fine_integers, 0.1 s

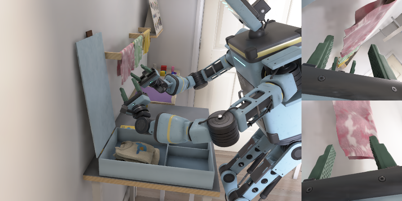R 632 -90 274, 58 59 56, -74 9 67, 59. L 663 114 265, 41 -73 55, -73 10 68, 61. Base. Camera 573 1206 648, -1 -92 -38, -100 0 4
63245,-9046,27430,777,11030,15775,5948,66313,11432,26453,10406,-611,10393,6097,0,0,0

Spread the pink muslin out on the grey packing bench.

64530,-9239,27931,783,11044,15771,5948,67401,11275,26962,10492,-662,10407,6097,-9,16,0
